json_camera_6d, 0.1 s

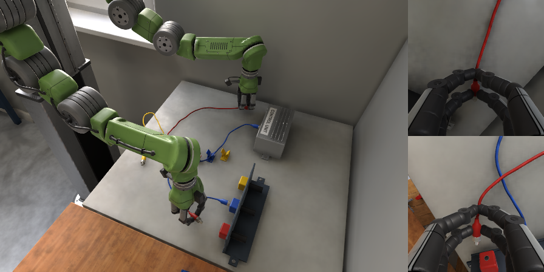R -41 220 792, 4 71 70, 64 -56 53, 0, tips 18 -2 146, 18 7 147, -18 12 146, -18 -11 145. L 166 -125 1124, -1 68 73, -11 -73 67, 0, tips 18 3 146, 18 -6 146, -18 -10 145, -18 8 145. Base. Camera 773, 1 -68 -73
{"right": {"position": [-0.041, 0.220, 0.792], "rotation": [-0.768, -0.425, 0.479, 0.639, -0.558, 0.529], "gripper": 0.000, "thumb": [0.018, -0.002, 0.146], "index": [0.018, 0.007, 0.147], "middle": [-0.018, 0.012, 0.146], "ring": [-0.018, -0.011, 0.145]}, "left": {"position": [0.166, -0.125, 1.124], "rotation": [-0.994, 0.075, -0.082, -0.110, -0.731, 0.674], "gripper": 0.000, "thumb": [0.018, 0.003, 0.146], "index": [0.018, -0.006, 0.146], "middle": [-0.018, -0.010, 0.145], "ring": [-0.018, 0.008, 0.145]}, "base": [0.000, 0.000, 0.000]}

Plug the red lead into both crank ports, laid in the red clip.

{"right": {"position": [-0.021, 0.235, 0.781], "rotation": [-0.901, -0.312, 0.301, 0.433, -0.656, 0.618], "gripper": 0.000, "thumb": [0.018, 0.034, 0.117], "index": [0.018, -0.044, 0.099], "middle": [-0.018, -0.037, 0.103], "ring": [-0.018, 0.037, 0.105]}, "left": {"position": [0.166, -0.119, 1.130], "rotation": [-0.994, 0.074, -0.079, -0.107, -0.730, 0.675], "gripper": 0.000, "thumb": [0.018, -0.033, 0.117], "index": [0.018, 0.042, 0.102], "middle": [-0.018, 0.036, 0.105], "ring": [-0.018, -0.036, 0.106]}, "base": [0.000, 0.000, 0.000]}
